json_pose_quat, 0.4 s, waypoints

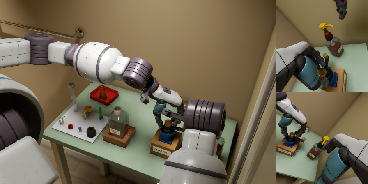R 484 -479 255, 0 0 -100, 100 0 0, 119, tips 21 -14 152, 30 130 154, 6 130 155. L 599 -295 166, -2 0 -100, -73 68 1, 34, tips 21 -31 153, 34 -84 155, 9 -85 154. Camera -101 -635 918, 65 44 -62, 57 -82 0
{"right": {"position": [0.484, -0.479, 0.255], "rotation": [0.000, 0.707, 0.707, 0.000], "gripper": 0.119, "thumb": [0.021, -0.014, 0.152], "index": [0.030, 0.130, 0.154], "middle": [0.006, 0.130, 0.155]}, "left": {"position": [0.599, -0.295, 0.166], "rotation": [0.009, 0.400, -0.916, -0.002], "gripper": 0.034, "thumb": [0.021, -0.031, 0.153], "index": [0.034, -0.084, 0.155], "middle": [0.009, -0.085, 0.154]}}

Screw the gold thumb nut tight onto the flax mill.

{"left": {"position": [0.598, -0.297, 0.165], "rotation": [0.004, 0.705, -0.709, -0.005], "gripper": 0.024, "thumb": [0.021, -0.038, 0.153], "index": [0.034, -0.077, 0.155], "middle": [0.009, -0.079, 0.154]}}
